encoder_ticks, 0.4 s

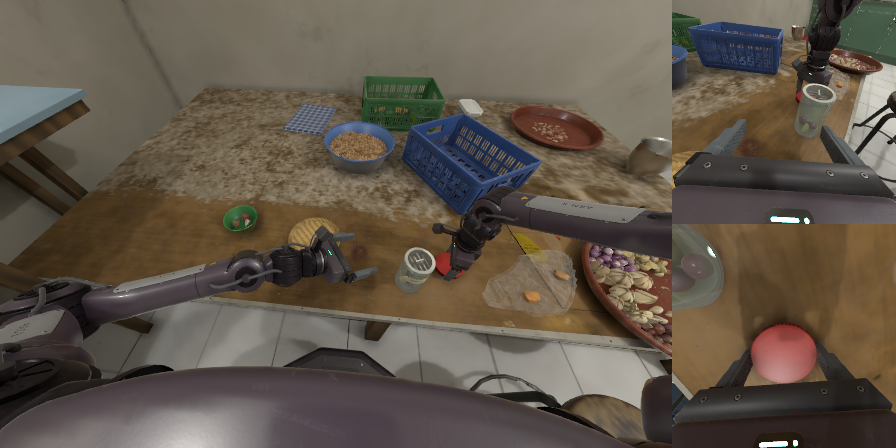R joints 93 47 -128 83 -55 6 -126, 501 -328 16, 0 0 -100, 96 -28 0, 87. L joints 34 53 -72 121 -8 -16 -128, 437 -32 154, 47 -79 -40, -86 -52 1, 106. Torso joints 365. Base. Head 5 52. Camera 129 6 668, 61 5 -79, 9 -100 0
3101,2582,597,2992,1425,2111,610,87,2436,2648,1231,3429,1952,1870,586,106,365,0,0,2048,2105,2639

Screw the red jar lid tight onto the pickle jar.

3153,2607,607,3034,1376,2118,612,78,2372,2509,1160,3319,2062,1928,434,110,365,0,0,2048,2105,2639
